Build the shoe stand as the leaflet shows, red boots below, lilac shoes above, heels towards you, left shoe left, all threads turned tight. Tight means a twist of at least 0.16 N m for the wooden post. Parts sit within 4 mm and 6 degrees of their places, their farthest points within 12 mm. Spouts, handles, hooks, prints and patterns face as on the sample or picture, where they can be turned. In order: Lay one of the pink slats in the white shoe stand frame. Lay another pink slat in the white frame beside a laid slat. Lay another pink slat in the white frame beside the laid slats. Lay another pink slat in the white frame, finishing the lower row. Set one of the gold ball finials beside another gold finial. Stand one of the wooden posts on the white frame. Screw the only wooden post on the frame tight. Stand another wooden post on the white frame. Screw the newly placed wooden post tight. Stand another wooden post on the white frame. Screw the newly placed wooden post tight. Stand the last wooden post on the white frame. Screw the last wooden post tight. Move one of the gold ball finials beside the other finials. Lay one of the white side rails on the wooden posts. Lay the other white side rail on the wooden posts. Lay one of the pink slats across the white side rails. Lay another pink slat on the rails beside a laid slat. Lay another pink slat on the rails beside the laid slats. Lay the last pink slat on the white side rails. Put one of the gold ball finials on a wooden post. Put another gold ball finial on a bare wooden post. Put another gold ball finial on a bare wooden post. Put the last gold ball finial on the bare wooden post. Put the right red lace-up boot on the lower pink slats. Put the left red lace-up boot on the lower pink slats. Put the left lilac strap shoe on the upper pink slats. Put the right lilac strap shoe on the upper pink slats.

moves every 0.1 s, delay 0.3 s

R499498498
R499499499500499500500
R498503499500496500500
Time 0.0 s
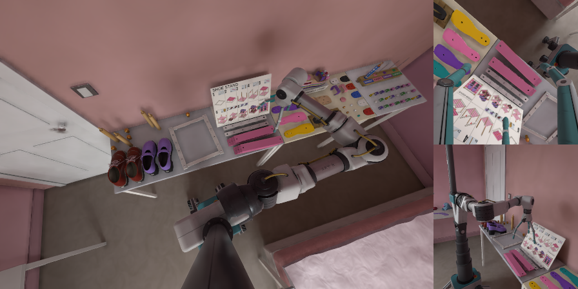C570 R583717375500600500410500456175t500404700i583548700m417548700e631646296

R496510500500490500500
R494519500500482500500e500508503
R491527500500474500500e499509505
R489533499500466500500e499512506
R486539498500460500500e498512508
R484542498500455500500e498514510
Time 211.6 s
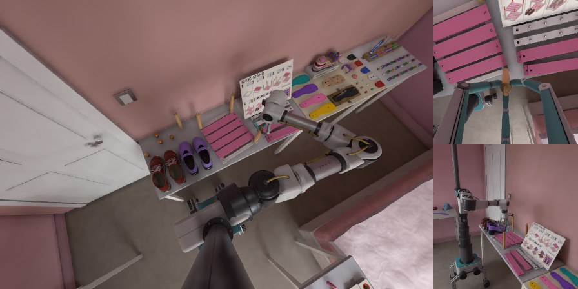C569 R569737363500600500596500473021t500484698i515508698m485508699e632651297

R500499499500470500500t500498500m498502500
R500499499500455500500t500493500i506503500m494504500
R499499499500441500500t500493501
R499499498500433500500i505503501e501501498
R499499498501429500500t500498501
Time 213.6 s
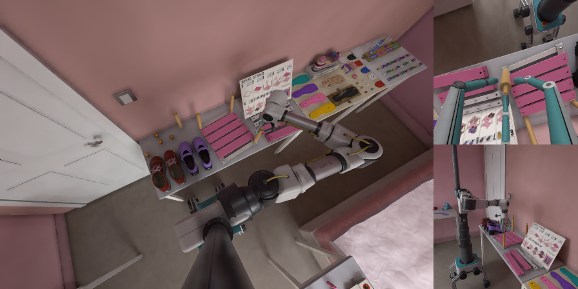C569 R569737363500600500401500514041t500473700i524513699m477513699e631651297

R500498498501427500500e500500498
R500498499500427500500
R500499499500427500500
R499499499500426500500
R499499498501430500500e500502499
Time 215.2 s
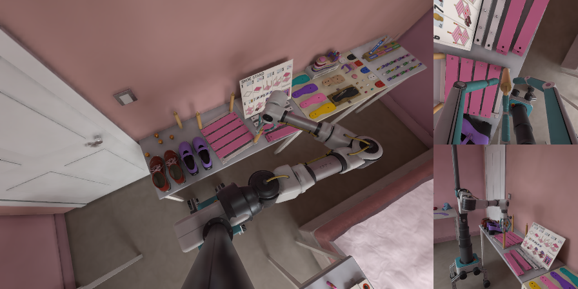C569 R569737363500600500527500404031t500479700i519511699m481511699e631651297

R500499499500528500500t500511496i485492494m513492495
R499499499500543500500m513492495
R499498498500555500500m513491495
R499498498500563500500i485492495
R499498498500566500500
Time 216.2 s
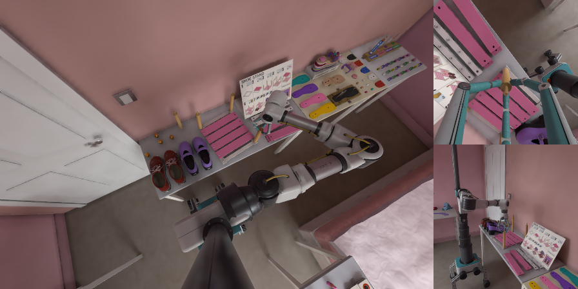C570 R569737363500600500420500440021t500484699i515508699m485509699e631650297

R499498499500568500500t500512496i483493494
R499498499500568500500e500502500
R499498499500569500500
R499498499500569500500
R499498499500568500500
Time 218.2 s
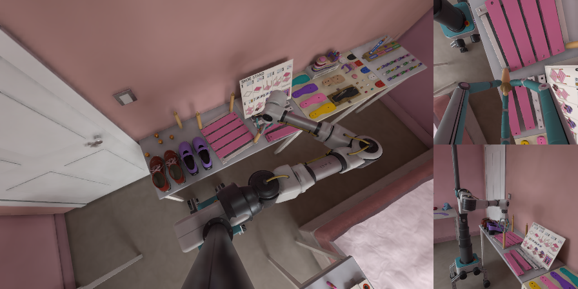C570 R569737363500600500536500593020t500484698i514508699m485508698e631651297

R499498499501527500500t500529488i462480480m536478480
R499498499501528500500t500533486i458479477m540475477
R499498499501528500500t500535485i455478475m541473476
R499498500500528500500t500534485i454479475m539472476
R499498500500528500500i453481474m538471476e500504500
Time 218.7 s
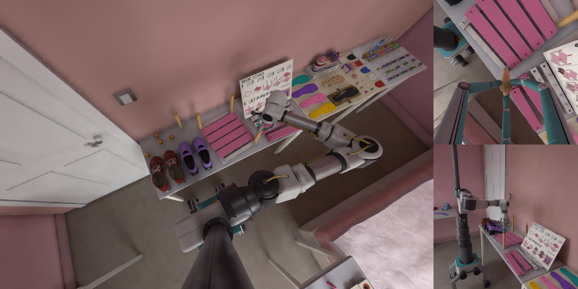C569 R569737363500600500564500576019t500484698i515507699m487509698e631650297

R499498500500528500500m536470476
R499497500500528500500i451483474m536469476
R499497500500528500500i451484474m535468476
R499497501501527500500i450485474m534467476
R499498501501520500500i449486474m533466477
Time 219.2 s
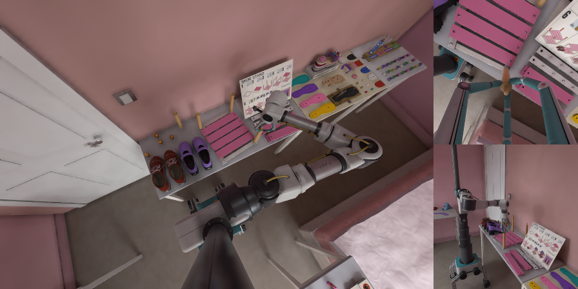C569 R569737363500600500590500543019t500484698i518504698m490511698e631651297

Ri449487474m532464476
R499497499500505500500i451489475m534462475
Rt501534485i451491475m533461475
hold
Rt501534485i450492475m533459474
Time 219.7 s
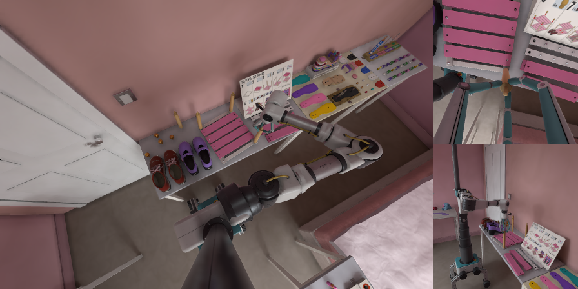C569 R569737363500600500598500520019t500485698i515503698m489513698e632651297

hold
Rt501534485i450494475m532457474
hold
Rt501534485i450495475m532456473
Rt501534485i449496475m531455473
hold
Rt501534485i449497476m531453473
hold
Rt501534485i449499476m530452472
R500496498t501517494i473497490m517474489
Rt500499500i500500501m500500501
Ri501500500m500501500
Rt500499500i501501500m499500500
R499497498t500499499i501502499m498500499
Rt500498500m498500500
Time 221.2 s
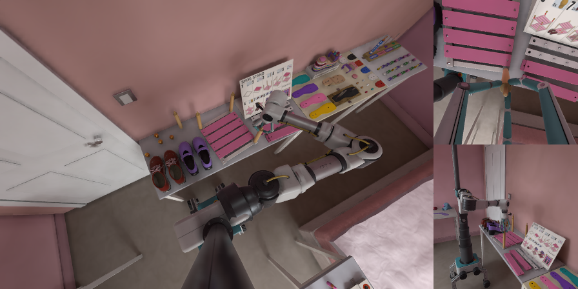C570 R569737363500600500598500520022t500483698i516503699m487514699e631651297

Rt500493500i506507500m492501500
Rt500492502i506507501m493500501
Rt500495501i504506501m494499501
Rt500498501i501503501
R500500498
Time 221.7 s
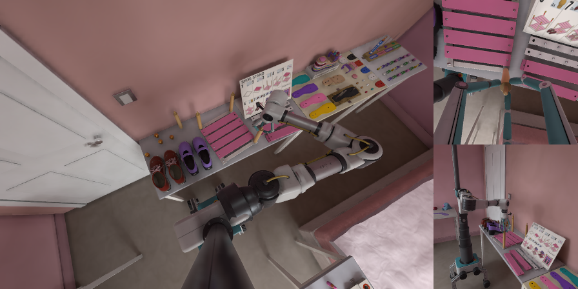C570 R569737363500600500598500519033t500477698i521508699m481515699e631651297

Rm499500500
R500500498
hold
R499499499
R499499499
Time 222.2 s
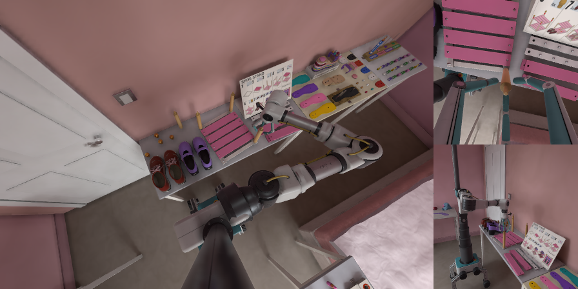C570 R569737363500600500598500519040t500473699i523513700m477514700e632651297

hold
R499498499
R499491499
R499483499
R499476498
R499472498
R500473498
R499476499
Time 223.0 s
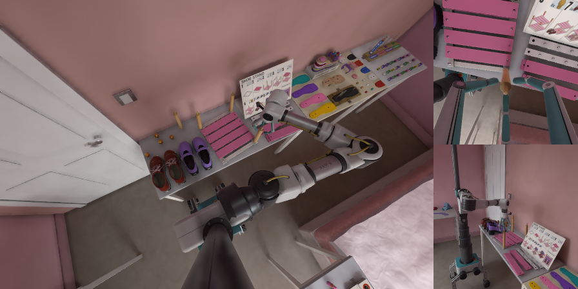C570 R569735363500600500598500519040t500473699i523513700m477514700e632651297

R499483499
hold
hold
hold
hold
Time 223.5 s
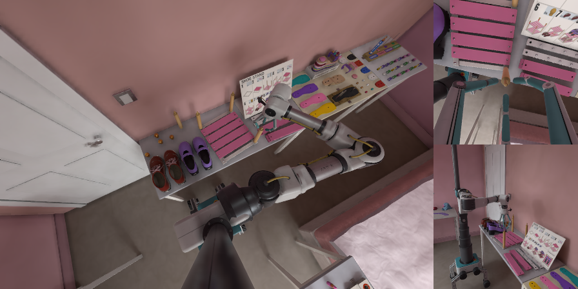C569 R569726363500600500598500519040t500473699i523513700m477514700e632650296

R500498498
R500493498e500483497
R500486498e499463498
R499481498e497447499
R499480499e495443500
Re494450500
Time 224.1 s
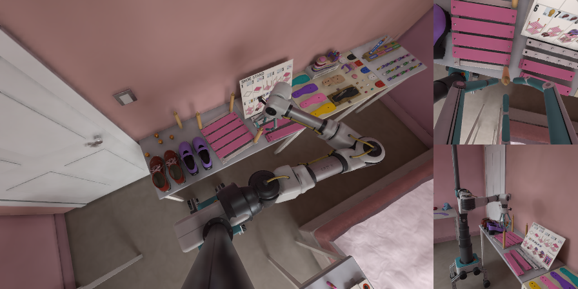C570 R569724363500600500598500519040t500473699i523513700m477514700e632650296

R499493499
hold
hold
hold
hold
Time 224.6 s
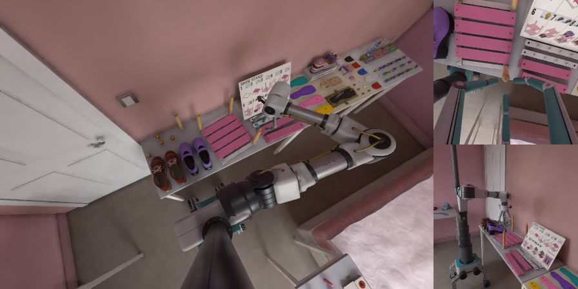C569 R568725364500600500598500519040t500473699i523513700m477514700e629636297

hold
B497504500
B492513500
B485524500
B480535500
B475543500
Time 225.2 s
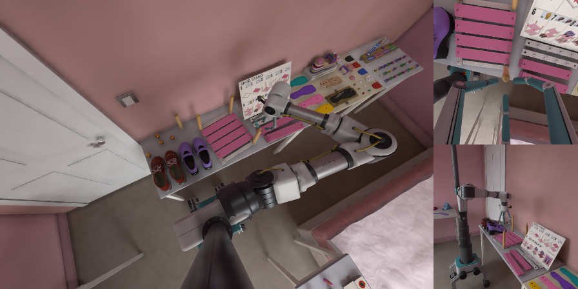C570 R567726363499600500598501519040t500473699i523513700m477514700e627636295

B471549500
B467553501
B466555501
B466555500
B467554500
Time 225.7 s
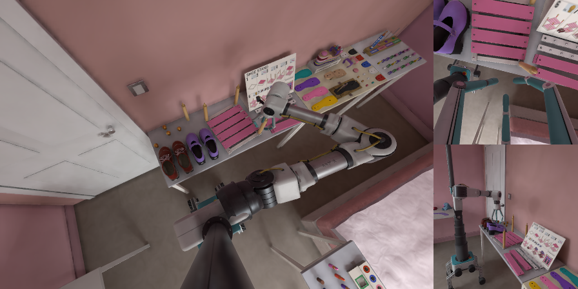C570 R566725363500600500598500519040t500473699i523513700m477514700e629636299

B468551500
B472545500
B477538500
B482530500
B487520500
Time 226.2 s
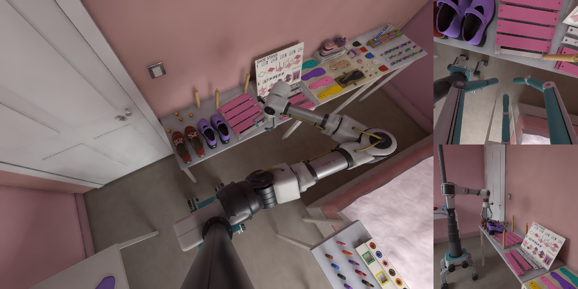C569 R569725365500600500598500519040t500473699i523513700m477514700e630636298

B494509500
hold
hold
hold
hold
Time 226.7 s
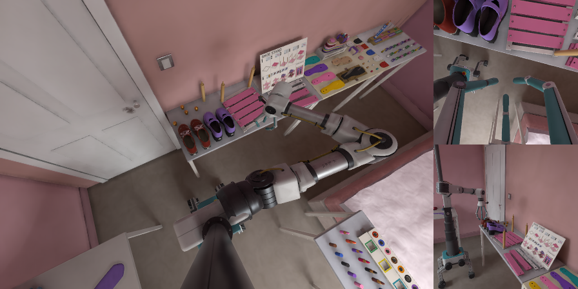C569 R571725366500600500598500519040t500473699i523513700m477514700e632635299

hold
hold
hold
hold
hold
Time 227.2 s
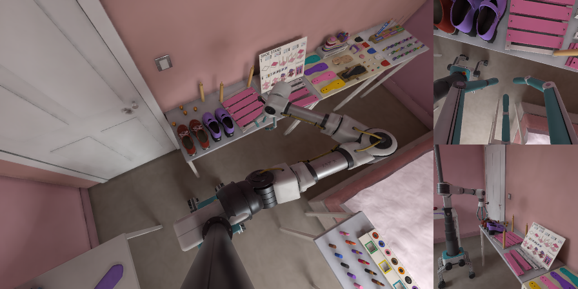C570 R568725364500600500598500519040t500473699i523513700m477514700e629636297

hold
R492499506501491500500t500497500i502502500m498501500
R483499514502480500500
R470500527503465500500
R461500537503454500500
R452500544504444500500
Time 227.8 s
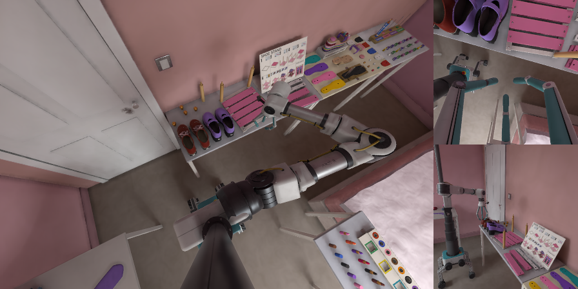C569 R566725366500600501596500527044t500471699i525514700m475515700e629638300

R448500548505439500500
R445500550506436499500
R445500550507435498500e455556552
R444500550507434497500e450547549
R444500550508434496500
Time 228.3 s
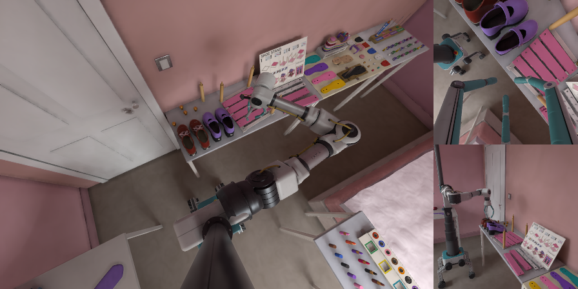C570 R548726384497600505552497586046t500471699i525515700m475515700e619662320

R444500550508434495500
R445500550509435495500
R445500550509435494500
R445500550509435493500
R445500550510434492500
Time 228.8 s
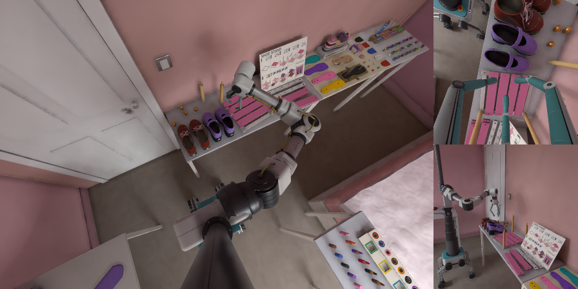C570 R526726405494599511462488592046t500471699i525515700m475515700e597678339

R445500551510434492500
R446500550511435491500e443491525
R446500550511435491500e441486523
R446500551512435490500e438482521
R446500550512436489500
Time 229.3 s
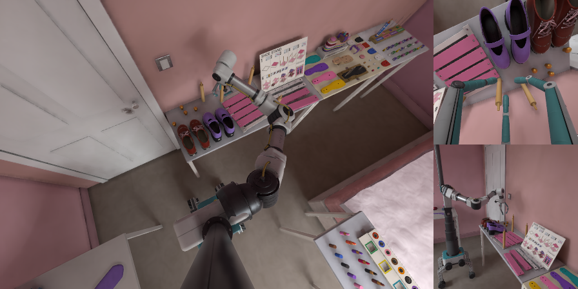C570 R503727427492598516403488523046t500471699i525515700m475515700e572679352

R447499549512438489500
R451500545512443489500
R462504536510454491500
R473510525508467493500
R486513513505481496500
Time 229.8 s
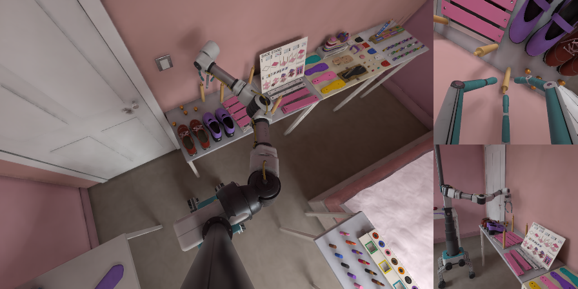C570 R482728448489597521421504439046t500471699i525515700m475515700e545671359

R494514505
R499510500
hold
hold
hold
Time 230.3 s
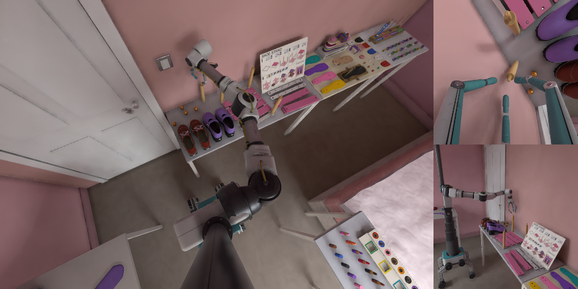C570 R475733455488596524443513419046t500471699i525515700m475515700e533669359

hold
hold
hold
R499498497
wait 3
R500507497
R500517496
R500528496501499500500
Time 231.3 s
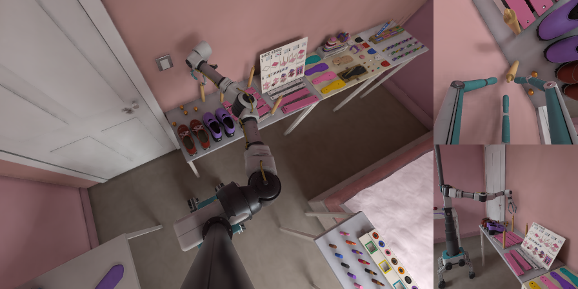C570 R475733455488596525443514419046t500471699i525515700m475515700e533670359

R500532496
R500530497
R500523498
R499518498
R499513498
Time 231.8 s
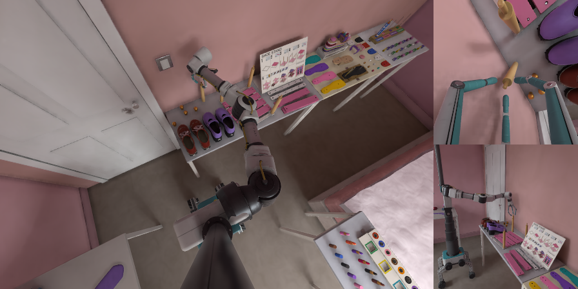C570 R475743455488596525444514419046t500471699i525515700m475515700e533675358

R500508497
hold
hold
R500499498
hold
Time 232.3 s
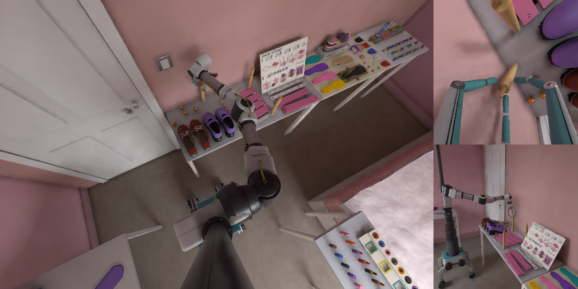C570 R475749455488596525444514419046t500471699i525515700m475515700e533678357

hold
hold
Rt500505500i495497500m505497500
Rt500511500i490494500m510494500
Rt500512500i489494500m511494500
Rt500507500i495497500m505497500
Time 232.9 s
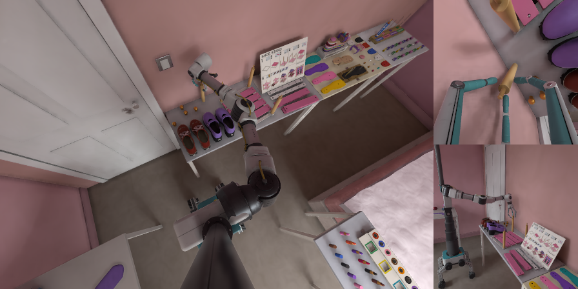C570 R475750455488596525444514419046t500471699i525515700m475515700e532678357

Rt500506498i491495497m509495497
Rt500516494i479487491m521487491
Rt500525490i468481484m532481484
Rt500525489i467481483m533480483
Rm532480484
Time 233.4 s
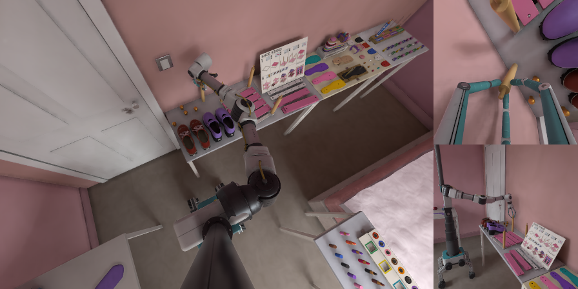C570 R475750455488596525444514419024t500482700i516510700m484510700e532678357

Rt500523491
Rm531479484
hold
hold
R500490497
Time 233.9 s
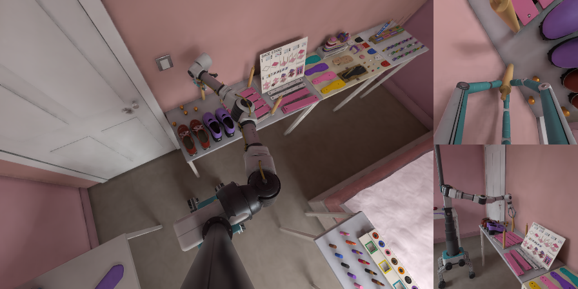C570 R475750455488596525444514419020t500484697i515509699m486510699e532678357

R500483497
R500474498
R502468497
R510462496e514483505
R522458494t500522492i466482483
R539462488
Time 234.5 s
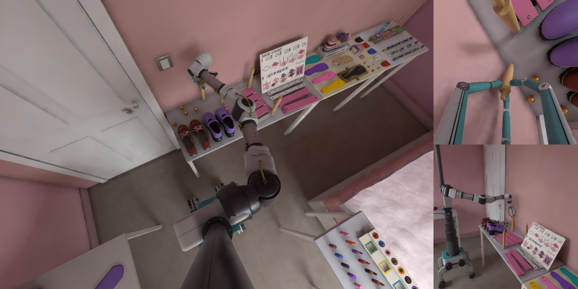C570 R475745455488596525444514419020t500484697i515509699m486510699e534676358

R552469481
R558476471
R559481463499500500500
R557484456
R555485452
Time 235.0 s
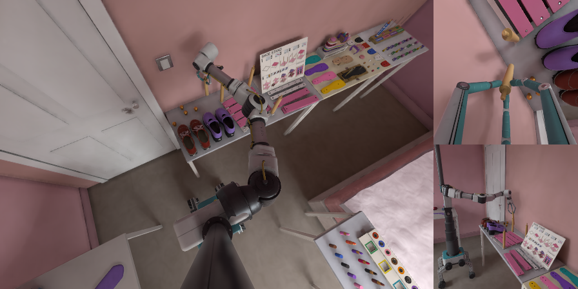C570 R488731451488596526444515419020t500484697i514509699m486509699e555672358

R553487448e571495473
R551488446e569490469
R549489445
R548490444
R547490443
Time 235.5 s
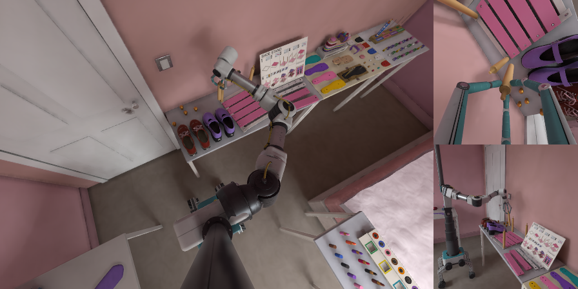C570 R510725433488596526443514419020t500484697i514509699m486509699e585672348

R547492442
R546494442
R545498443
R542508446t500521493i466482483m532478483
R538519451
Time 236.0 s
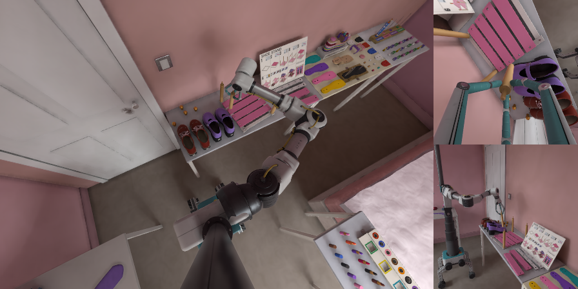C570 R528722413488596526444514419020t500484697i514509699m486509699e605667335

R528530464
R517536477
R507535489499500500500
R502530495
R500520497
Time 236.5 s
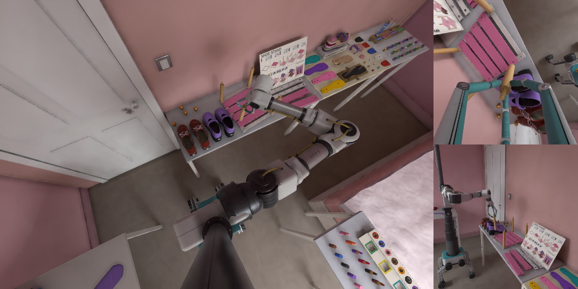C570 R545727394488596525443514419020t500483698i514509699m485508699e623655315

R500512498
R500505499
R499502499
hold
hold
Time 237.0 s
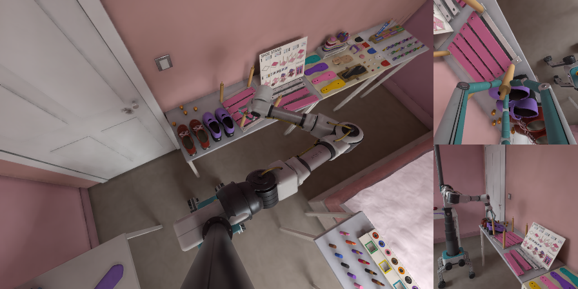C570 R547739391488596524444513419020t500483698i514509699m485508699e624655313

Rt500522492i467483484m533480483
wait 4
R499499499
hold
hold
hold
R505499497498500499500
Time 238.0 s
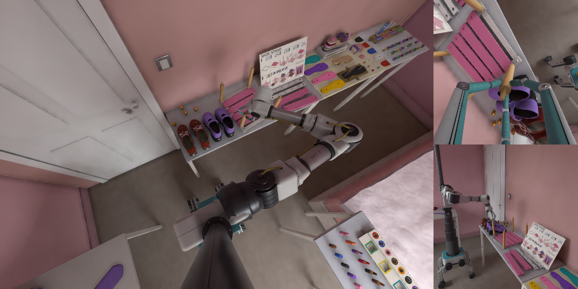C570 R547739391488596524443513419020t500483698i514509699m485509699e624655313

R510500496496500499500
R512500495495500499500
R511500495495500499500
R507500495
R504501497
R501500498499500500500
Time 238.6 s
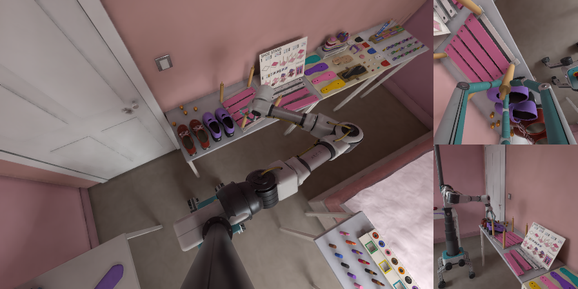C570 R550740390489597521444511418020t500483698i514509699m485509699e624655313

R500500498
hold
Ri467482484m533480483
hold
hold
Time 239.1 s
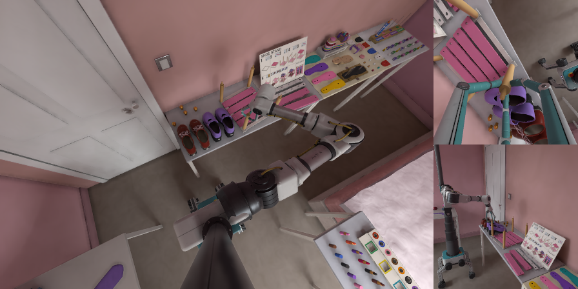C570 R552741389489598518444508418020t500483698i514509699m485509699e624655313

R499500498
R499501498499500500500
R499502498
R499502499
R499504499
R500505498
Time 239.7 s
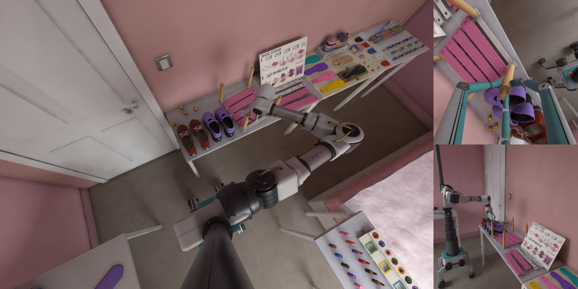C570 R551741389489598517444508418020t500483698i514509699m486509699e624655313

R500507498
R500506498
R499504499
hold
hold
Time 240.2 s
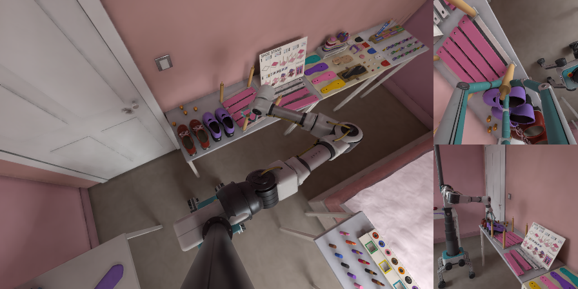C570 R551744389489598517444508418020t500483698i514509699m486509699e624656313

Rt500516495i474486488m525485488
Rt500506499i491495497m509495497
Rt500499500i501500500m499500500
Rt500499500i501501500m499501500
Rt500499500i501501500m499501500
Rt500498500i501501500m498501500
Rt500494500i506503500m494503500
R500499498t500492500i507504500m494503500
Rt500495501m495502500
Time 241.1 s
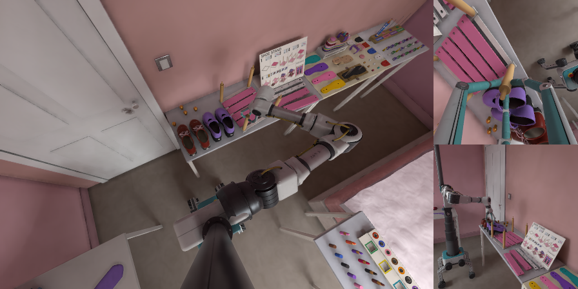C570 R551745389489598517444508418026t500481698i517510699m484510699e624656314

Rt500498501
R499498499500499499500
R499498499500491497500
R499497500500480495500
R499496500499464492500
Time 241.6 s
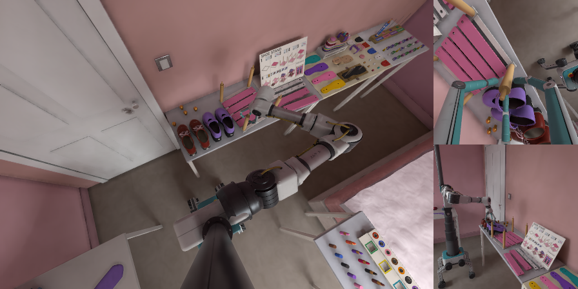C570 R552745389489598517444508418041t500473699i524514699m477513699e624656313

R498495501498452490500
R497494501497443489500
R498494501496439489500
R498494500496438491500
R498494500495441492500e489507515
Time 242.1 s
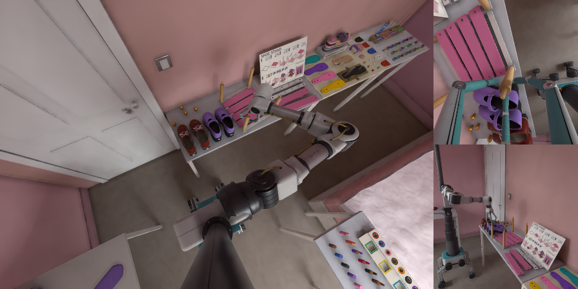C570 R552744389492599512482510402041t500473699i524514699m477513699e621659317

R498495500496451494500
R499496500496462496500
R499497499498477498500
hold
hold
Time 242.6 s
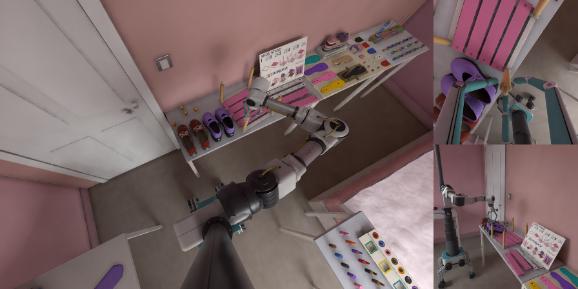C570 R551743389499600502558502419041t500473699i524514699m477513699e617663323

R499499498500499500500
hold
hold
R500498499500501500500t500505500i496497500m504498500
R500498499500503500500t500511500i491495500m509495500
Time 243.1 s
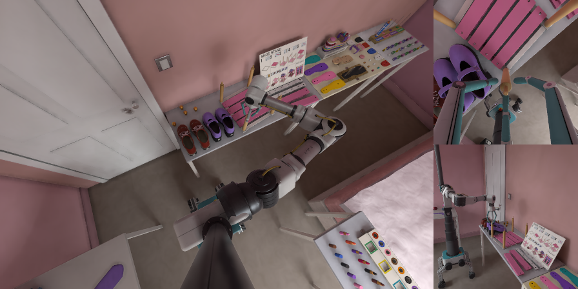C570 R551743389500600500570500428041t500473699i524514699m477513699e616663324

R500498499500505500500t500511500i490494500m510495500
R499499498500508500500t500502499i497498499m503498499
R499499498500517499500t500506497i493496497m507496497
R499499498500528499500t500510496i488493495m512492495
R499498499500543500500t500511497i487494496m512492496
R500498499500555500500t500508498i490496497m508494497
